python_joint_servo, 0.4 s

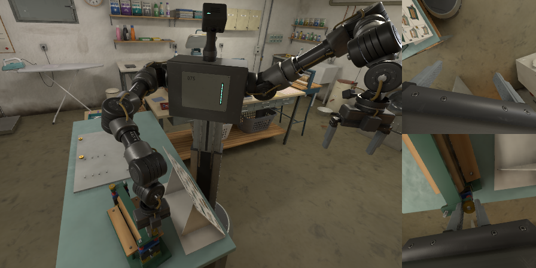R joints 85 2 -108 59 -71 5 107, 599 -75 1005, 0 0 -100, -67 74 0, 24. L joints -17 135 18 105 -71 40 127, 427 486 1356, 0 0 -100, 0 100 0, 110. Torso joints 920. Base. Camera 980 140 1668, -84 -14 -52, -20 98 5
right.servo_j([1.480, 0.027, -1.891, 1.023, -1.247, 0.089, 1.860])
right.gripper.move(0.024)
left.servo_j([-0.294, 2.364, 0.313, 1.840, -1.243, 0.694, 2.208])
left.gripper.move(0.110)
torso.move(0.920)
base.move(0.000, 0.000, 0.000)

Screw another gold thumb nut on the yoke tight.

right.servo_j([1.479, 0.023, -1.890, 1.012, -1.247, 0.091, 2.042])
right.gripper.move(0.010)
left.servo_j([-0.295, 2.362, 0.313, 1.842, -1.242, 0.691, 2.210])
torso.move(0.921)
